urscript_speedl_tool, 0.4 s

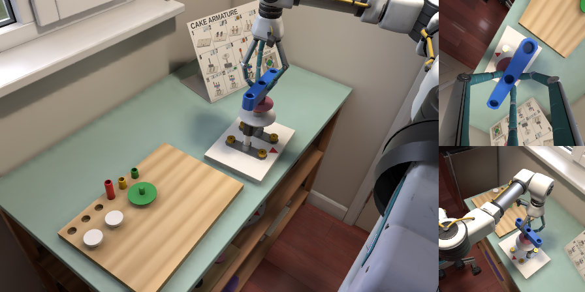R 155 578 884, 1 100 -2, -86 2 50, 33, tips 0 -28 199, 15 13 198, -16 13 198. Base. Camera 830, 5 69 73, 100 -7 0

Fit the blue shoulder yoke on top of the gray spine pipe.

speedl(in_tool([-0.001, 0.002, 0.000, 0.00, 0.00, 0.00]), a=5)
rq_move(201)
set_thumb([0.000, -0.035, 0.007])
set_index([0.017, 0.020, 0.005])
set_middle([-0.019, 0.022, 0.005])
set_base([0.000, 0.000, 0.000])
